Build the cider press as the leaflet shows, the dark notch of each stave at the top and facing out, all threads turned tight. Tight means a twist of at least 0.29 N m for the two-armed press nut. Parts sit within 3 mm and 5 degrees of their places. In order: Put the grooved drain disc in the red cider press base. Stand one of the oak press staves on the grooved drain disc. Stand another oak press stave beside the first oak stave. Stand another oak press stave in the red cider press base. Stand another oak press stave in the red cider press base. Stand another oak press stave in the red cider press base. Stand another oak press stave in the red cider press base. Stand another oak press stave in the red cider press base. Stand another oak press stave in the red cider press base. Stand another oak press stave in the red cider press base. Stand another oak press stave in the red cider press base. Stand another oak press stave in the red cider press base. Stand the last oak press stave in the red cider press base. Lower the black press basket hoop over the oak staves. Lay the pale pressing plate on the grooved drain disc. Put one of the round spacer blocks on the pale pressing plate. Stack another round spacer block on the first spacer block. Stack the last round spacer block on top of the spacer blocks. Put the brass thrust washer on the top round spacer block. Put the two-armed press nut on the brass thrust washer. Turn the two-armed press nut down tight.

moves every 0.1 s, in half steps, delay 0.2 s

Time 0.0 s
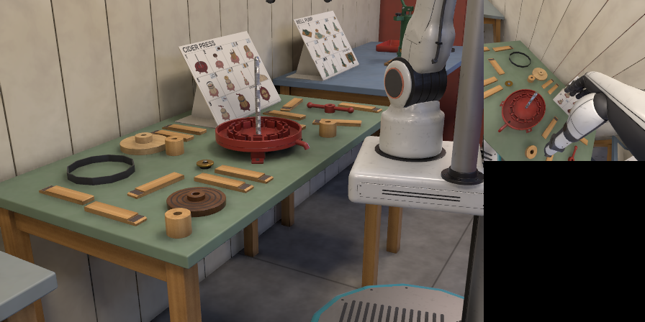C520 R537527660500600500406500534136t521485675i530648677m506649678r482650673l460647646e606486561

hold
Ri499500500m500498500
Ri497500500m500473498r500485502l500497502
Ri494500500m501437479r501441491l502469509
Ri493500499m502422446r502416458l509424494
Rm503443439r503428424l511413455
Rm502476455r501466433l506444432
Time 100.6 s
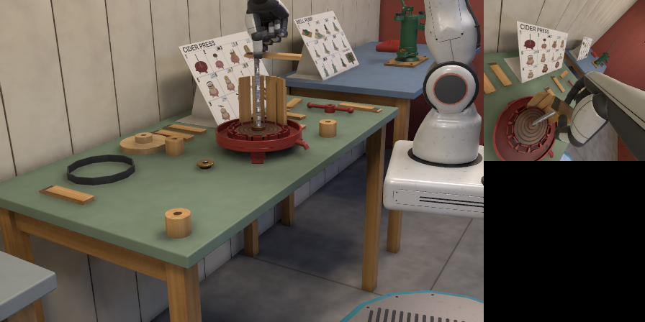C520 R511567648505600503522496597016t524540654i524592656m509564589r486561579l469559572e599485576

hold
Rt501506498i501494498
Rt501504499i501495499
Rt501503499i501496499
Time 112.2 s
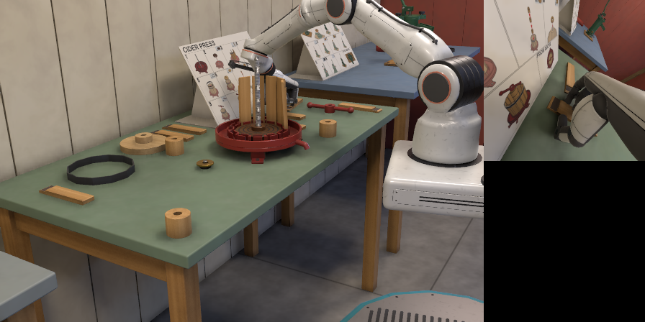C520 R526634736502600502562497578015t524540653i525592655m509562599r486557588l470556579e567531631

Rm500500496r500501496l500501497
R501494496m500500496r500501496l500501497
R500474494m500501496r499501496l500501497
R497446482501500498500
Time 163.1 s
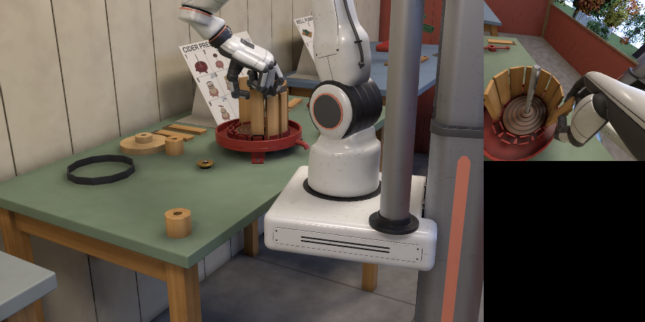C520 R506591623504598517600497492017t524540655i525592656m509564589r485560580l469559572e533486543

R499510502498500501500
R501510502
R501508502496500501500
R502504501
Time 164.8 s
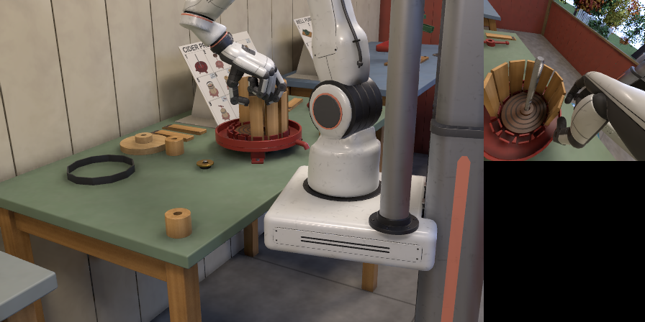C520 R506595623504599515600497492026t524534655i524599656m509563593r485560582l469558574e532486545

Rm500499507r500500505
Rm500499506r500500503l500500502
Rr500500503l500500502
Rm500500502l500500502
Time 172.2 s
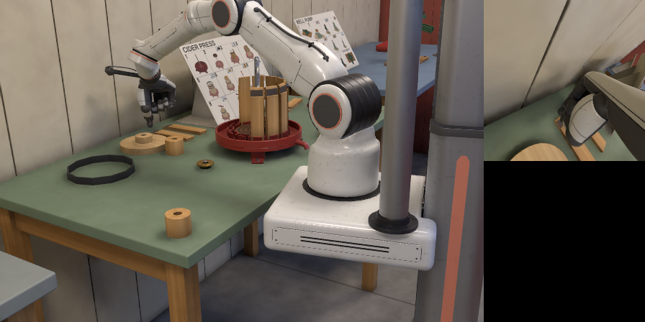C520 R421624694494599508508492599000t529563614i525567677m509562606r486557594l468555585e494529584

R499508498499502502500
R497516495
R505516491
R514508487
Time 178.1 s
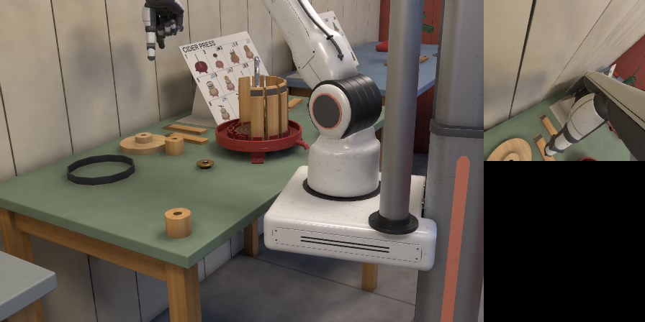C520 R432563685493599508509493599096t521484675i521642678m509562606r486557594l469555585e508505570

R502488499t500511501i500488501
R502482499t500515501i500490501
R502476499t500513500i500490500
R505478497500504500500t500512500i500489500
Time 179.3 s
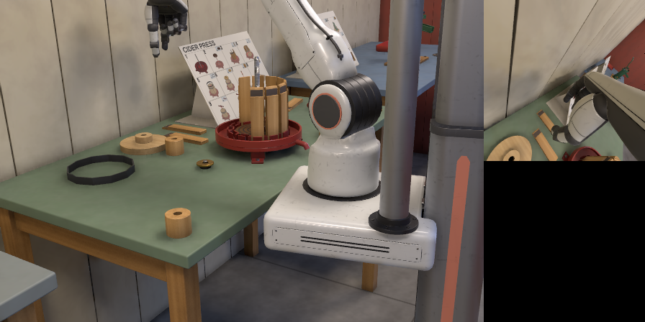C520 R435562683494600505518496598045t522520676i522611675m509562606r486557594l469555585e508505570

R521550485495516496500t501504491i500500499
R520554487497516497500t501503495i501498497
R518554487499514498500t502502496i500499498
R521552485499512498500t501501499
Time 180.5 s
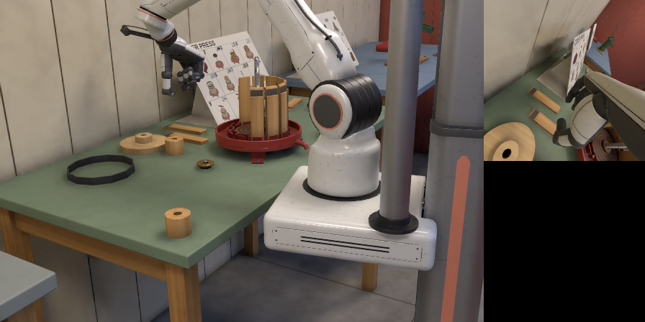C520 R448598675499600501549500587028t523532655i523601656m509562606r486557594l469555585e506506571

R518554487501508496500
R517554486501506498500
R517552486501506498500
R514550487502506499500
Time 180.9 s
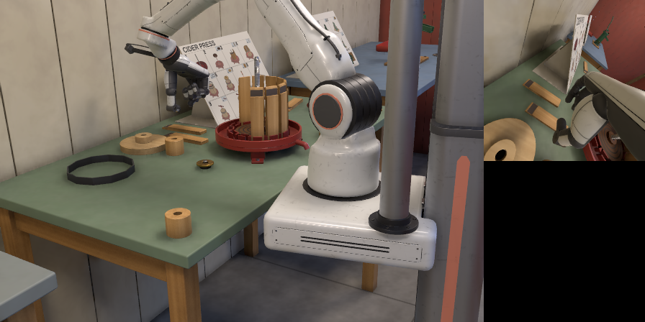C520 R451609673500600502554498584028t523532655i523601656m509562606r486557594l469555585e504508572

R509548490502506499500
R506542493
R506534495
R505526497
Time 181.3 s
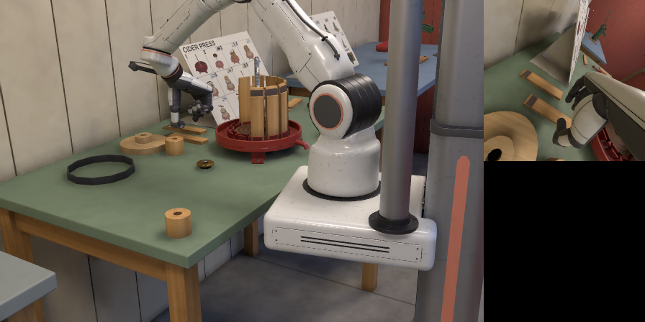C520 R454620670502600503558497581028t523532655i523601656m509562606r486557594l469555585e502511573

R502518499
R502510499
hold
hold
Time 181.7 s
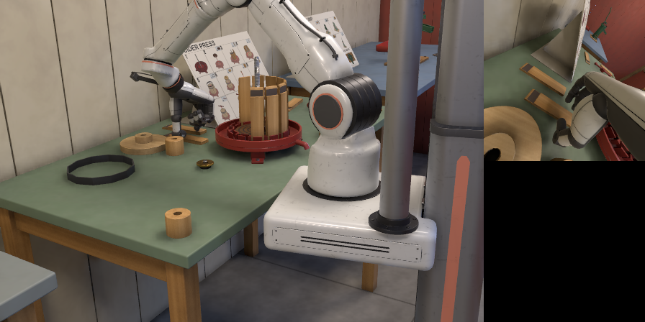C520 R455628670502600503559496581028t523532655i523601656m509562606r486557594l469555585e501513575

hold
R501502496
R499510496500502500500
R497516495
R499516498
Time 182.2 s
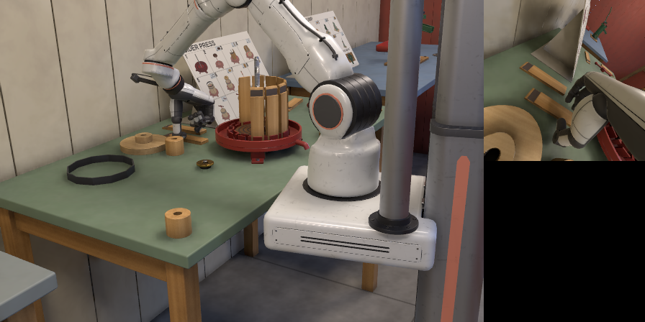C520 R455629669502600503559496581028t523532655i523601656m509562606r486557594l469555585e500513575

R501512498
R502508499
R502506499
R502506499
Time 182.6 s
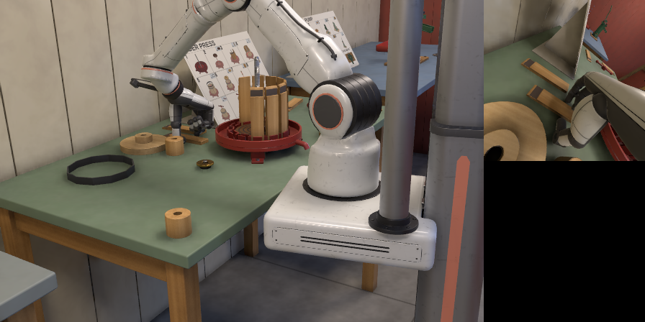C520 R455633669502600503559496580028t523532655i523601656m509562606r486557594l469555585e499515576

R502506499
hold
Rt501508500i501495500
Rt501513500i501489500
R502504499500500500500t501514500i501489500
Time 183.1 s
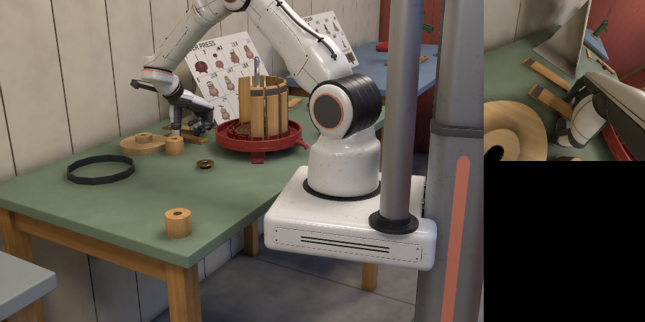C520 R454634669502600503559497580028t523532654i523601656m509562606r486557594l469555585e499515576

R502504499i501489501
R502506499t500497499i500498499l501500499
Rt501503497i502493496m500500496r500501497l501501497
Rt501510494i502488493m500499495r500500496l501501496
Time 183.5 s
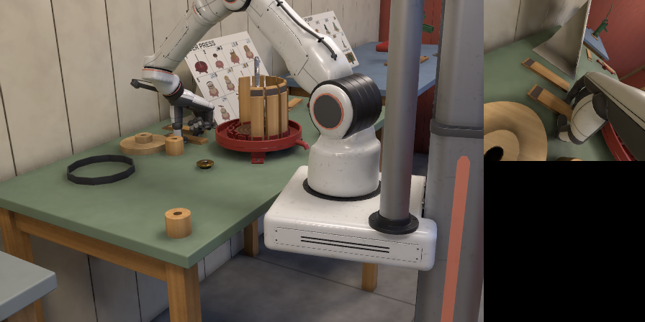C520 R455633669501600503559497580015t524541655i524593657m509561605r486557594l469555585e499515576

R501504496t501513496i502487495m500500495r500500496
Rt502515496i502486495m500500495r500500496l501501496
Rm500500495r500500496
Rm500500496r500501496l501501497
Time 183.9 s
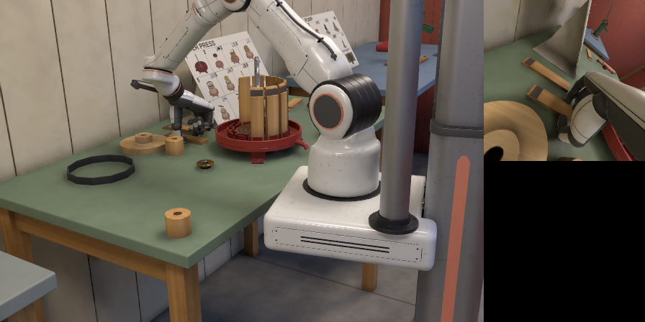C520 R455634669502600503559497580015t524540653i525592655m509561600r486557590l470556581e499515576

Rm500500496r500501496l500501497
Rm500500496r500501496l500501497
R501492498m500500496r500501496l500501497
R501474496500502500500m500501496r500501496l500501497
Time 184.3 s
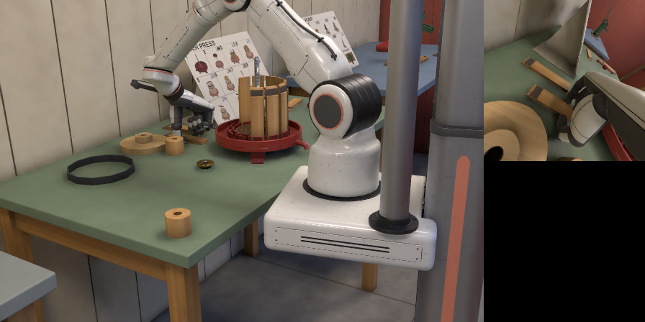C520 R455634669501600503559497580015t524540653i525592655m509561594r486558585l470558577e499515576

R499448483499504502500
R497426460498508506500m500502498r499502498l500501498
R495430432498510506500
R492448406499510504500
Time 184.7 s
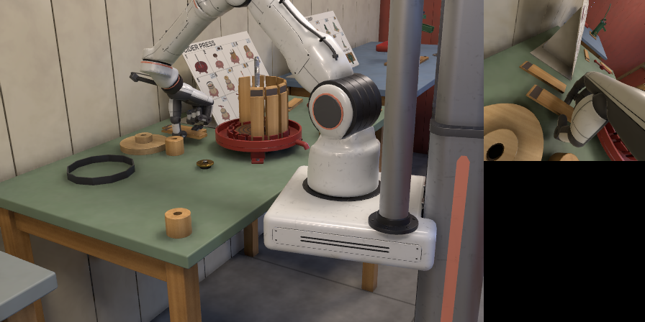C520 R454626666500600502561498579015t524540654i524592656m509562590r486559580l469559573e501512574

R490468389
R492484383497500497500
R493494379497498495500
R493500379497496495500
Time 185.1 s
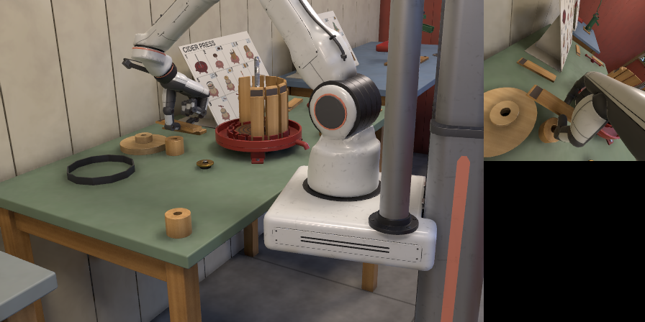C520 R452617646497600503565500576016t524540654i524592656m509563589r485560580l469560573e505502562

R496506378497492497500
R497514380499490496500
R500528394499490496500
R501544411497490497500
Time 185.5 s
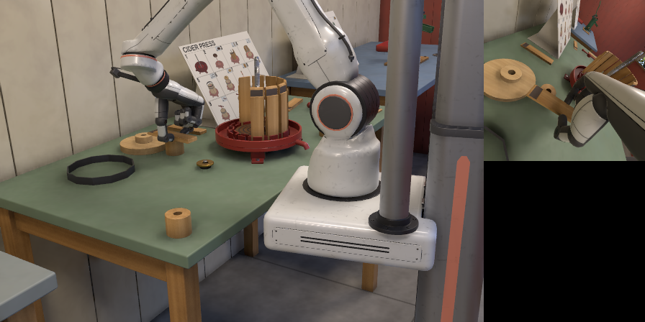C520 R450617620500600503562498578016t524540654i524592656m509563589r485560580l469560573e508496550

R501552438497492497500
R503550468
R503536488
R503516497
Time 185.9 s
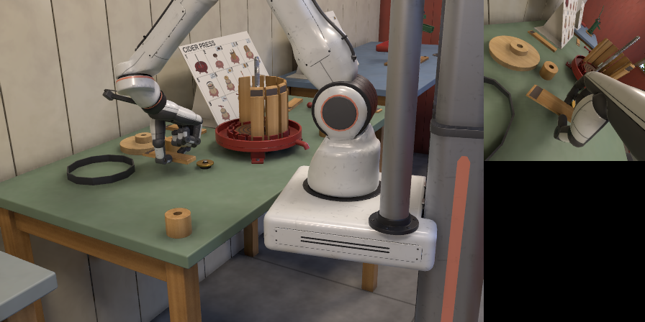C520 R450627604503600504557496582016t524540654i524592656m509563589r485560580l469560573e506495544

hold
hold
hold
hold
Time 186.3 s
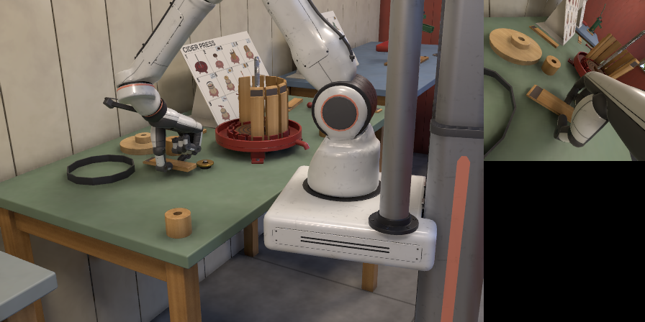C520 R450630603503600503557496582016t524540654i524592656m509563589r485560580l469560573e503497544

hold
R502500501
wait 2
R502498501
hold
R502500501
R502504501
R502508501499500502500
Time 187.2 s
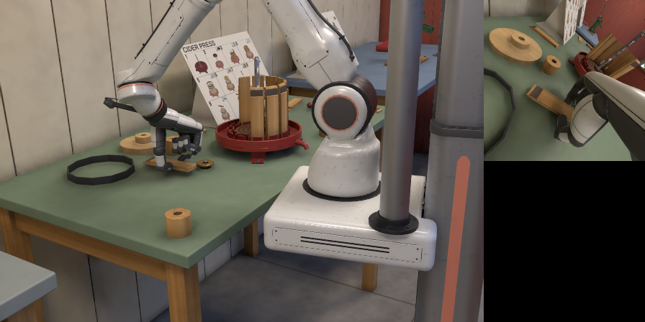C520 R450630603503600502557497582016t524540654i524592656m509563589r485560580l469560573e503497544

R502508501
R502508501
R502510499
R502510499
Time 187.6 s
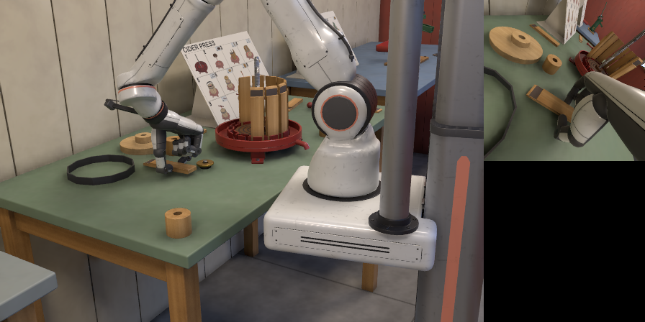C520 R450632603502600502557497582016t524540654i524592656m509563589r485560580l469560573e503497545

R502508501
R502498501
hold
hold
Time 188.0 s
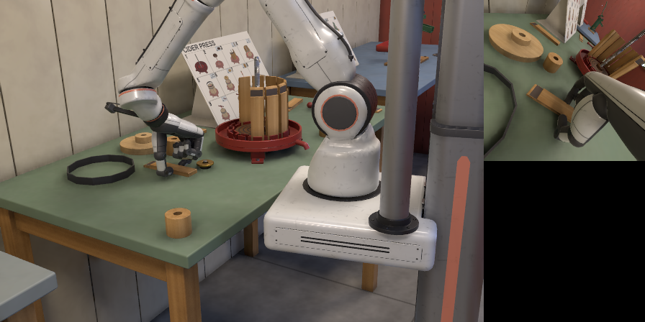C520 R450634603502600502557497582016t524540654i525592656m509563589r485560580l469560573e502498545

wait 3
R500498500t502511496i502489496r500501499
R500496500t501504499i501496499
Rt500499500i500501500r500499500
R502494501r500499500
Rt499498500i499502500
R502496499t499498500i499502500
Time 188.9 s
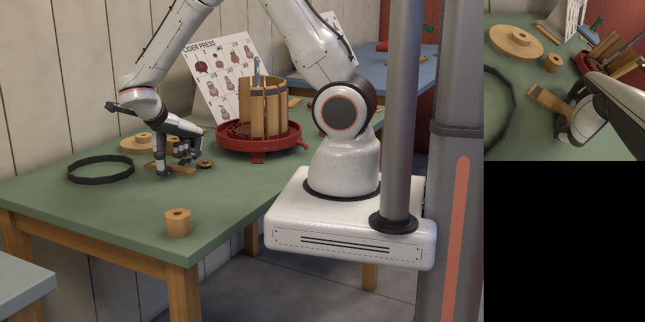C520 R450634603502600502557497582017t524540654i525593656m509563589r486560579l469560572e502498545

R502496499t499494502i499506500m500499502r500500502l500499502
Rt499494500i499506500m500499508r500499505l500500504
Rm500499508l500498505
Rm500500509r500498509l501497508
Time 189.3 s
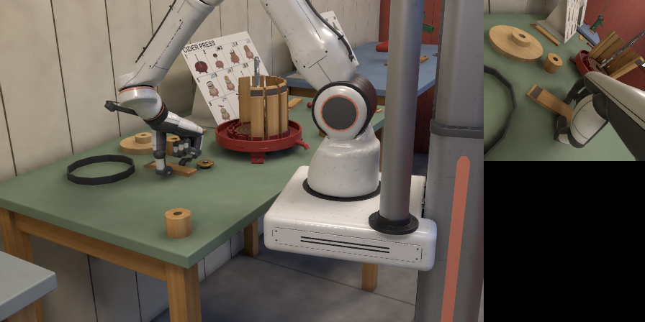C520 R450633603502600502557497582022t524536655i524596656m509563590r486559580l469559573e502497545

R502496501m500500508
R502484501m500500507r500499506l501500504
R500468500r500500503l501500502
R498456501m500500502r500500503l501500502
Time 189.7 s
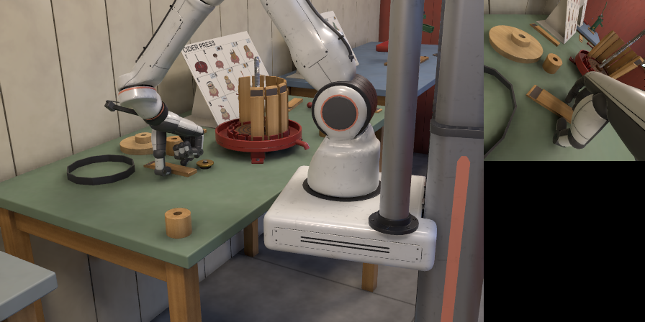C520 R450633603502600502557497582028t523532654i523600656m509562601r486557589l469556581e503497545

R490452507
R474464519l500499501
R456480531
R454504530501498498500
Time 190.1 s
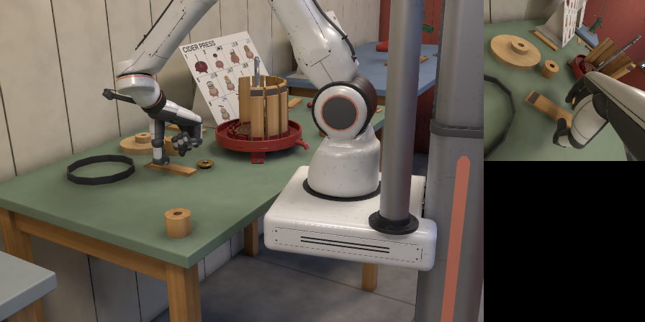C520 R449624604502600502557497582028t523532654i523601656m509562605r486557593l470556584e506495544

R461522526
R477532516
R492532506501500502500
R500520500
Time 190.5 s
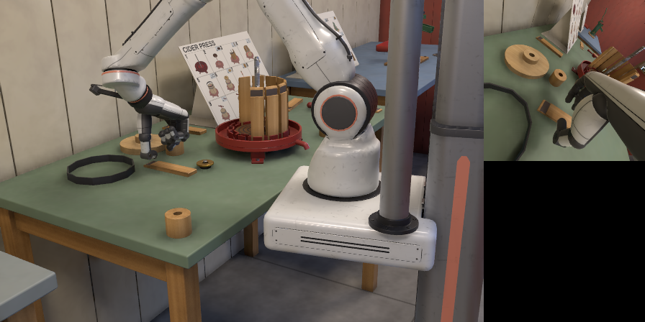C520 R440624610503600502556497583028t523532654i523601656m509562605r486557593l469555584e500500547

hold
hold
hold
R501504498
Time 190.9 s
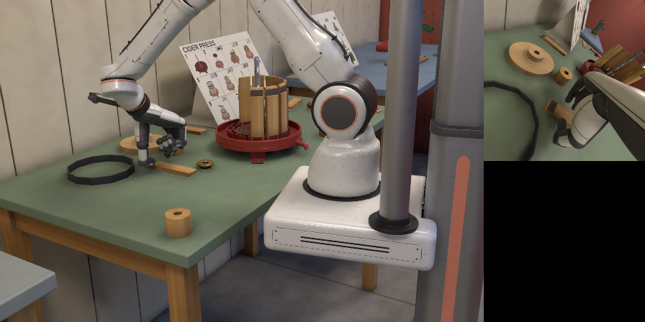C520 R438629611502600503556497583028t523532654i523601656m509562605r486557593l469555584e497502548

R501514498
R501518498500502500500
R501516498
R500510500
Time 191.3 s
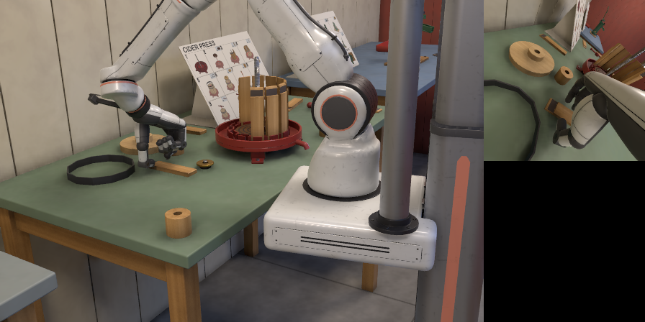C520 R438630611502600503556497583028t523532654i523601656m509562605r486557593l469555584e496502549

R502508501
R502506501
R502504499
R502506499
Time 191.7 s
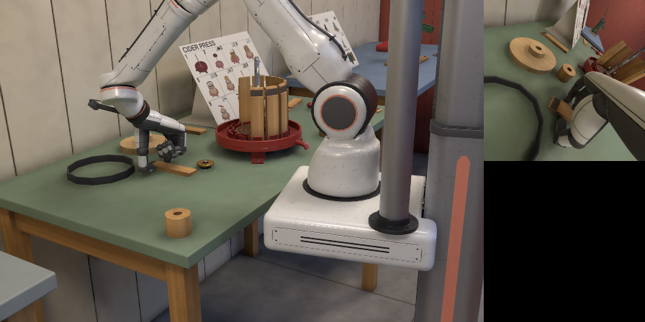C520 R438633611502600503557497582028t523532654i523601656m509562605r486557593l469555584e495504549

Rt501500501
R502504499t502508501i501495501
Rt501513501i501489501
R502504501500500500500t501513501i501489501
Rt500509500i501488500
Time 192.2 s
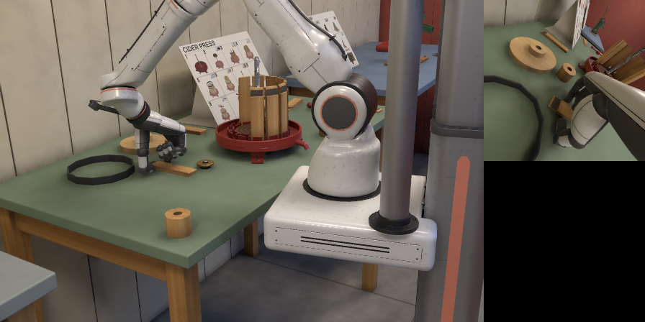C520 R438634611502600503557497582027t523533654i523600656m509562605r486557593l469555584e495504549

Rt500498499i500498499l501500500
Rt501504497i502492496m500500496r500501497l501501497
R502506499t501510494i502487493r500500496l501501496
Rt502513495m500500495r500500496
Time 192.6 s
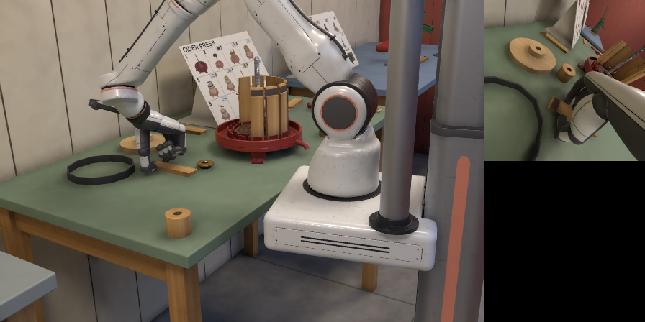C520 R438633611502600503557497582016t524540656i524593657m509562605r486557593l469555584e495504549

Rt502515495i502485494m500500495r500500496l501501496
Rr500500496
Rm500500496r500501496l501501497
Rm500500496r500501496l500501497
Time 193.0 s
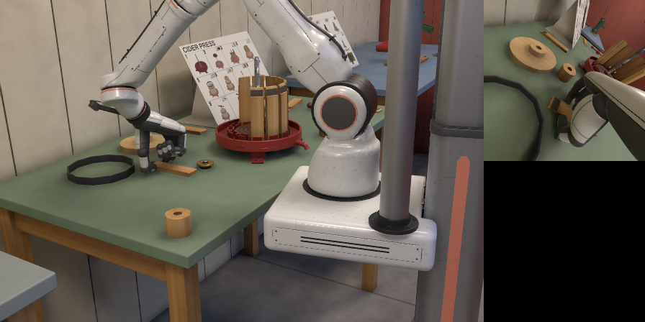C520 R438634611502600503557497582015t524540653i525592655m509562599r486557589l470557580e495504549

hold
R502490499m500500496r499501496l500501497
R502470499m500500496r499501496l500501497
R502444501
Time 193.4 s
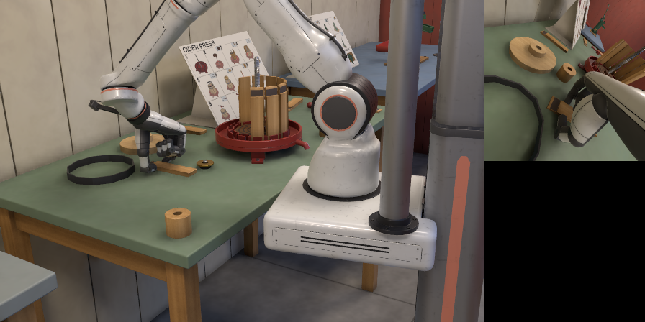C520 R438634611502600503557497582015t524540654i525592656m509562594r486558584l470558576e495504549

R502422501m500501497r500502498l500501498
R500410500
R500408500
R500408500
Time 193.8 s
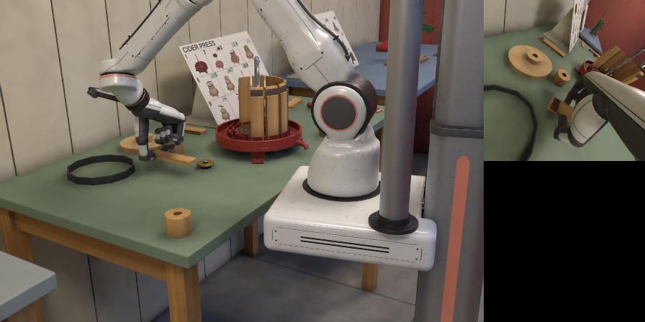C520 R438623611502600503557497582016t524540654i525591656m509562590r486559580l469559573e500500547

R500408500
R502408501
R502410501
R502408501
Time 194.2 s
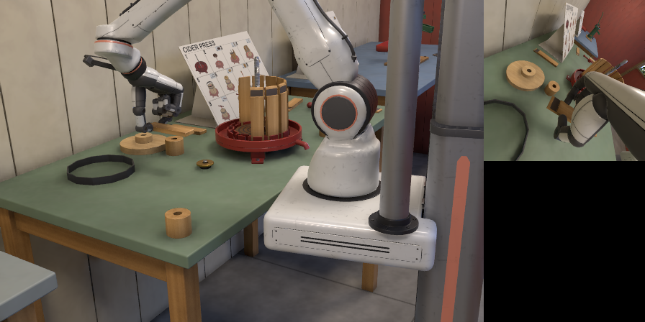C520 R438603611501600503557497582016t524540654i525591656m509563589r486560580l469560572e508494544

R500410500
R500420500
R502434501
R502458501
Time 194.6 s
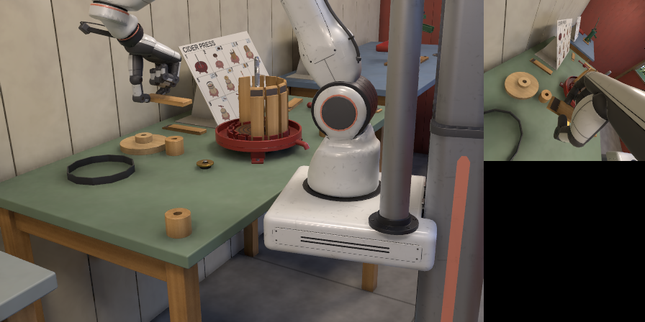C520 R438584611501600503557497582016t524540654i525591656m509563589r486560580l469560572e514491541

hold
hold
hold
R502498501
